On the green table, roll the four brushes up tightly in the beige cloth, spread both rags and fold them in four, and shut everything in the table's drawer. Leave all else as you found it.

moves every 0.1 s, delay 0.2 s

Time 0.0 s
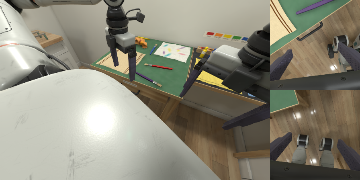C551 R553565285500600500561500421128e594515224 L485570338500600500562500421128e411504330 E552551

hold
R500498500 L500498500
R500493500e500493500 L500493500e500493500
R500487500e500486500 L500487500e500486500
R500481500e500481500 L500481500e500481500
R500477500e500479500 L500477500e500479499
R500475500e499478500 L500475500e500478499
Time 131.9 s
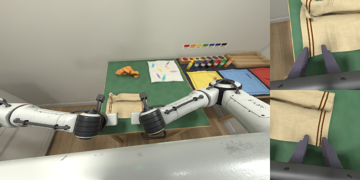C554 R510628299497591541600500507036e582569298 L464627296497591541600500507036e390562275 E494554

hold
R500501500500500500497 L500500500500500500497
hold
R500501500500500500497 L500500501500500500497
hold
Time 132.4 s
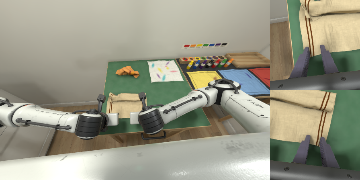C554 R509628299497591541600500507027e581569298 L464627296497591541600500507031e391562275 E494554

L500501500500500500497
hold
R500501500500500500497 L500500500499500500497
R498501500 L503500500
R496501499500500500497 L505500501500500500497
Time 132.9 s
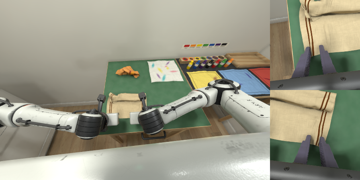C554 R509628299497591541600500507021e581569298 L465627296497591540600500507022e392562275 E494554

R496501499
R498501500500500500497 L501500500500500499497
hold
R500501500500500500497 L500501500500500500497
hold
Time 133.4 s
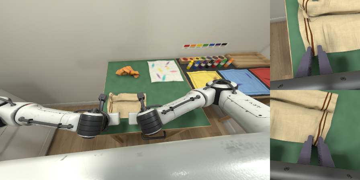C554 R508628299497591541600500507015e579569299 L466627296498592540600499507016e393563276 E494554

R499501500499500500497 L501500500500500500497
R496501500 L504500501
R496501499500500500497 L504500501500500500497
R498501499
hold
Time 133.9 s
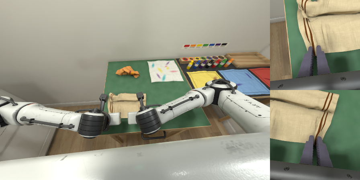C554 R507628298497591541600500507007e578570299 L467627296498591540600500507008e394563277 E494554

hold
R499496502499500500500 L500495502499500500500
R499490505497500500500 L500490505498500500500
R499487507497500500500 L500487507497500500500
R499487508498500500500 L499487508497500500500
R499488508498500500500e502489505 L499488509498500500500e498488504
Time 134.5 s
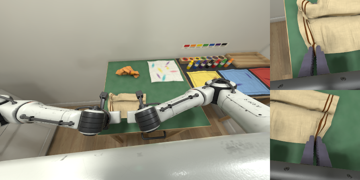C554 R506626299498592539600500506007e578568299 L467625297498592539600500507008e394562277 E494554

R500488509497500500500 L499489509498500500500e498488504
R500488510495500500500 L499488509496500500500
R499488510494500500500 L499488510494500499500
R499487511494500499500 L499488512493500499500
R499487512493500499500 L499487513493500500500
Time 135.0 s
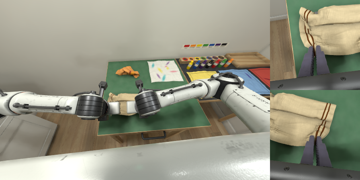C554 R506618305497595532600500506007e580562302 L467618303498595532600500507008e392555280 E494554

R499488514493500500500 L500487513493500500500
R499489514494500500500 L500489513494500499500
R499491514494500499500 L499492514494500499500
R499494515493500499500 L498494515493500499500
R499497516491500500500 L499496516491500500500
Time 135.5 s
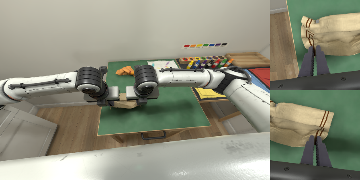C554 R505611312498598519600500506007e580557304 L466611310499598520600499507008e393550282 E494554

R499498517490500500500 L499498518490500500500
R499498519489500499500 L499499519489500499500
R498499520489500499500 L498499519489500499500
R498500519489500500500 L498499519489500499500
R499500518489500499500 L499500518489500499500
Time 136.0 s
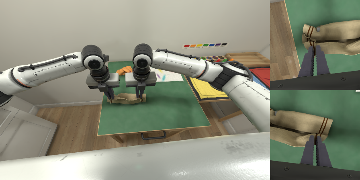C554 R505610322500600500600500506007e576555306 L465610319500600500600500507008e399548286 E494554

R499501517490500499500 L499502517490500499500
R499503516491500499500 L499504516491500500500
R499507515491500499500 L499506515491500500500
R499509514491500500500 L499508515491500500500
R499510514491500500500 L498510514491500500500
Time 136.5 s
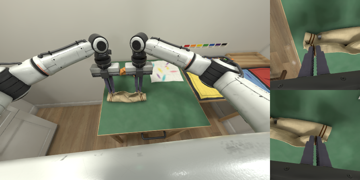C554 R504611331501598479600500507007e566553308 L465611329502598480600499507008e410548292 E494554

R499510513491500499500 L499511512491500499500
R499511512493500499500 L499511511492500499500
R500512511494500499500 L499512511494500500500
R500513510494500499500 L499513511495500500500
R500513509495500500500 L499513509495500500500
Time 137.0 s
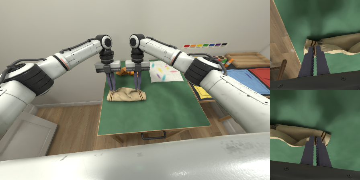C554 R504616338502593463600500507007e551552308 L465616336503593462600499506008e427549297 E494554

R500508506 L499508505
R501503502500501499500 L499502502
hold
hold
R500500501
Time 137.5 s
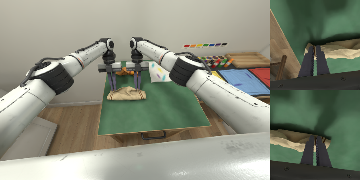C554 R503621341503590456600500507007e541550306 L464620338503590457600499506008e437549298 E494554

hold
L500500500499499500500
hold
hold
hold
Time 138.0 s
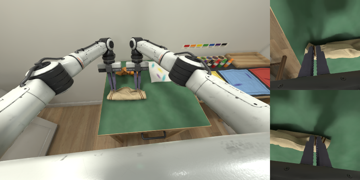C554 R504621341503590457600500506007e541550306 L464620339504590456600499507008e438549298 E494554

hold
hold
R501503503 L499503503501500500500
R502505506501500500500 L498505506502500500500
R502505507502500500500 L498505507502500500500
R502505507503500500500 L499505507502500501500
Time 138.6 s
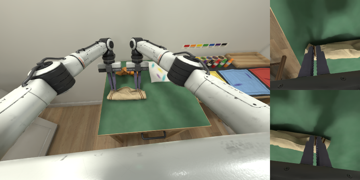C554 R504622342503590457600500506007e538549306 L464621340504590458600499507008e439549298 E494554

R500504507504499500500 L500504507503500501500
R500504508504500501500 L500504507504501500500
R499504508504500501500 L499504508505500500500
R499504507504500500500 L499504507505500500500
R499503504503500500500 L500502504503500500500
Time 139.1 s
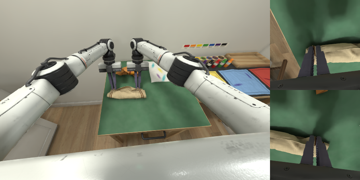C554 R504624346502593463600500507007e539550306 L463624344503593463600500507008e439549298 E494554

L500501502
hold
L500500500
hold
hold
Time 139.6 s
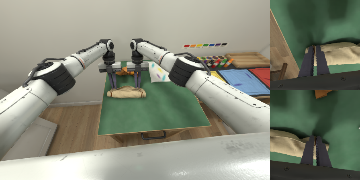C554 R504625347502594466600500507007e541551306 L463624345503594466600499507008e438549298 E494554

hold
hold
hold
R500500500500500500509 L500500500500500500508
hold
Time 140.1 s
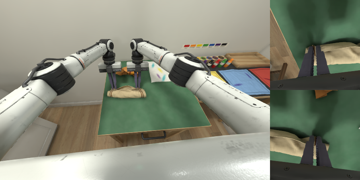C554 R504625347502594466600500507007e541551306 L463624345503594466600499507008e438549298 E494554

hold
hold
hold
hold
R501500501500500500514 L499500500500500500514
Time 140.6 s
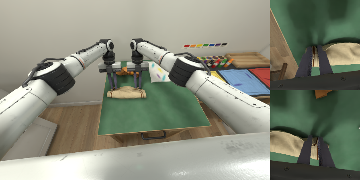C554 R504625347502594466600500507016e541551306 L463624345503594466600499507016e438549298 E494554

R503501503502500500500 L498501503502500500500
R504501506504500500500 L496502505504500500500
R505501507504500500500 L496501507504500501500
R503501508505500501500 L497500508504500501500
R501500510506500501500 L499500509505500500500
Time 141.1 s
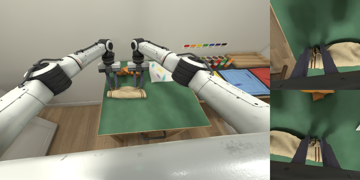C554 R506625349502595470600500507030e545551307 L462625347502595470600500507030e435550297 E494554

R500499511506500500500 L499500511507500500500
R498499511506500500500 L499499511507500500500
R499498511506500501500 L499498511506500500500
R500496510505500501500 L500496509505500500500e493494501
R500494507504500500500e507495502 L500494508505500500500
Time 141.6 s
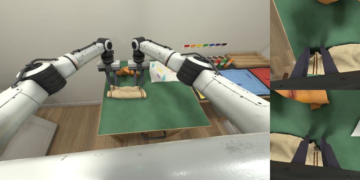C554 R506625355501598481600500507030e550552308 L461624353502598481600499507030e430549297 E494554

R499492505504500500500e509494502 L499492506504500501500
R499490505504500501500 L499491504503500501500
R500494503 L500493502502500500500
hold
R500500500
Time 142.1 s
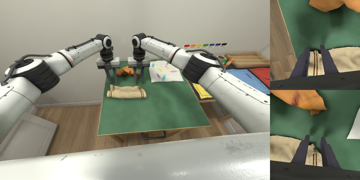C554 R505621358500599488600501507030e553549309 L461620355501599488600500507030e426546297 E494554

hold
R500499499500500500540 L500499500500501500540
R500495498501496500540 L500496499501505500540
R501491497501491501540 L501492497501509499540
R500490496501489501540 L501490496501510499540
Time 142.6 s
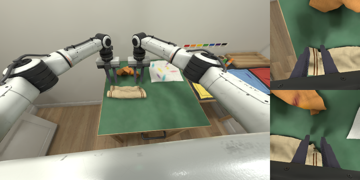C554 R505620358501599488600501509030e554549309 L461619355501599488600499503030e425546297 E494554

R500491495501488501540 L502491496501511499540
R500493494501487501536 L502493495502513499540
R500494494501485502500 L503493495502515498526
R500494494501484502500 L503493494501516498500
R500495493501484501500 L504494494501516499500
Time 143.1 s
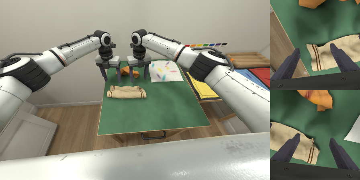C554 R505615355501600491594502534091e560548309 L462615353501600491598497479092e420544296 E494554

R499495493502484501500 L505495493502516499500
R499496493502484501500 L504496493502516499500
R499497492501484501500 L504497492501516499500
R500499492501484501500e508498500 L504498492501516499500
R499499492501484501500e508496500 L504499493501516499500
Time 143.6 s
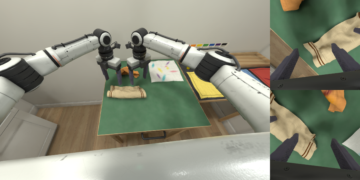C554 R505613351501600494579503561091e564548309 L464612349501600494586497450092e416544295 E494554

R499499491500484501500 L504500492501516499500e496497500
R499500491500484501500 L504501492501516500500
R498501491501484501500 L504500492501516500500
R498500491501484500500 L504500491500516499500
R499500491500484500500 L504501491500516499500
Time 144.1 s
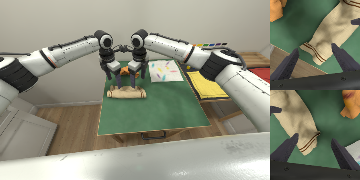C554 R504612346500600496556503583091e568547309 L467612345500600497567498425092e413543294 E494554

R499500491500483501500 L505501491501517500500
R498501490501483501500 L505501491501517500500
R498501490501484500500 L504501491501516500500
R498502490501484500500 L504501491501516499500
R498502489501484501500 L504501491501516499500
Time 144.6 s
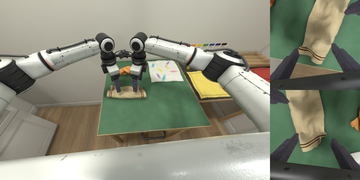C554 R503613341501600498527502596091e570548309 L469612339500600498540498408092e411544293 E494554

R498502489500484501500 L505501491501516500500
R498502489500484500500 L505502490500516500500e497496499
R498502490501485500500 L504502491500515500500e497497499
R499501494501491500500 L502501495500510500500
R500500498500497500500 L501501498
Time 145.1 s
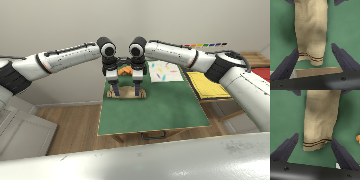C554 R502614335500600500496500600091e572549308 L472613334500600500510500400092e409543293 E494554

R500500500
hold
R500501500500500500497 L500501500500500500497
R499507499 L500507500
R499513499 L500514501
R499515499 L500515501500499500497
